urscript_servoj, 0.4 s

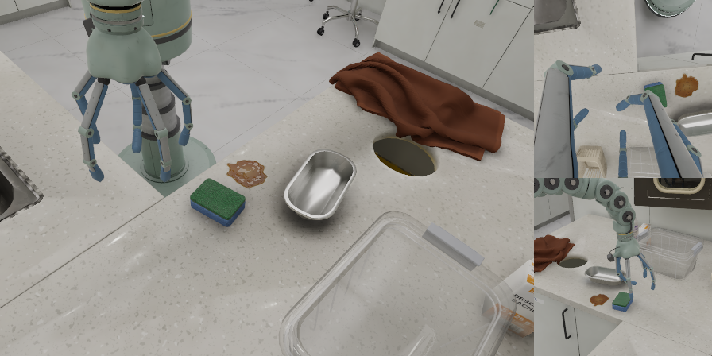R joints 1 23 -10 11 4 21 -59, 638 116 995, 10 -3 -99, 26 97 0, 136, tips 0 -72 191, -11 4 180, 42 58 191, -47 64 192, -75 -24 192. Torso joints 287. Camera 1079 260 1429, -66 11 -75, 6 99 9
servoj([0.0100, 0.3978, -0.1686, 0.1851, 0.0735, 0.3668, -1.0278])
rq_move(64)
set_thumb([0.000, -0.072, 0.191])
set_index([-0.011, 0.004, 0.180])
set_middle([0.042, 0.058, 0.191])
set_ring([-0.047, 0.064, 0.192])
set_little([-0.075, -0.024, 0.192])
set_torso([0.287])

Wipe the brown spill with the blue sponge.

servoj([-0.0573, 0.4142, -0.2177, 0.2123, -0.0415, 0.2933, -0.5318])
set_index([-0.018, 0.006, 0.172])
set_ring([-0.046, 0.064, 0.192])
set_little([-0.076, -0.025, 0.192])
